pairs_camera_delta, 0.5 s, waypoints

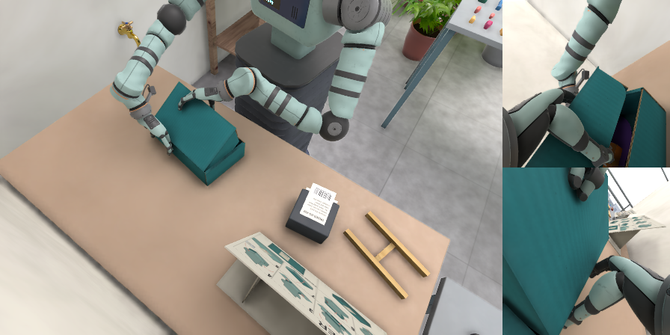R -297 -82 953, -11 55 83, 75 59 -30, 76, tips 12 -6 105, 18 81 107, 4 85 106. L -180 -191 940, -46 50 73, 88 13 46, 81, tips 15 10 102, 15 -91 103, 3 -91 105. Base. Camera 1645, 6 -51 -86

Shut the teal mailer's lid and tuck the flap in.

R: position x=+0 y=-1 z=+1 rotation rx=-0.1 ry=-0.5 rz=-0.2 grip=+3 thumb thumb_x=+0 thumb_y=+0 thumb_z=+0 index index_x=+1 index_y=+7 index_z=-4 | L: position x=+1 y=+5 z=+23 rotation rx=+0.6 ry=+9.5 rz=-1.9 grip=-14 thumb thumb_x=-8 thumb_y=-5 thumb_z=+1 index index_x=+5 index_y=+17 index_z=+4 middle middle_x=+0 middle_y=+1 middle_z=+0 | base forward=+0 left=+0 turn_left=+0.0
